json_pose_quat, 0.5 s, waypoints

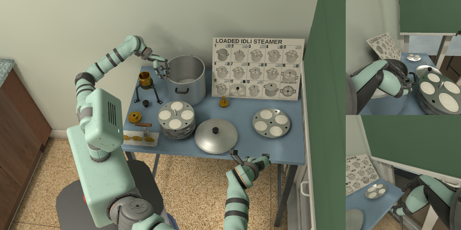R 541 -163 265, 19 69 -70, 96 -27 0, 29, tips 13 11 105, 13 68 106, 5 37 62. L 413 432 215, -11 -69 -71, -99 15 0, 8, tips 13 -24 104, 13 -53 105, 5 -37 56. Base. Camera 121 -729 1412, 15 60 -78, 92 -39 -12
{"right": {"position": [0.541, -0.163, 0.265], "rotation": [0.235, -0.735, -0.558, -0.307], "gripper": 0.029, "thumb": [0.013, 0.011, 0.105], "index": [0.013, 0.068, 0.106], "middle": [0.005, 0.037, 0.062]}, "left": {"position": [0.413, 0.432, 0.215], "rotation": [0.289, 0.603, -0.702, 0.245], "gripper": 0.008, "thumb": [0.013, -0.024, 0.104], "index": [0.013, -0.053, 0.105], "middle": [0.005, -0.037, 0.056]}, "base": [0.000, 0.000, 0.000]}

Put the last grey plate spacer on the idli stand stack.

{"right": {"thumb": [0.013, 0.010, 0.105], "middle": [0.005, 0.037, 0.063]}, "left": {"position": [0.395, 0.278, 0.175], "rotation": [0.305, 0.551, -0.742, 0.228], "gripper": 0.000, "thumb": [0.013, -0.029, 0.103], "index": [0.014, -0.049, 0.104]}}
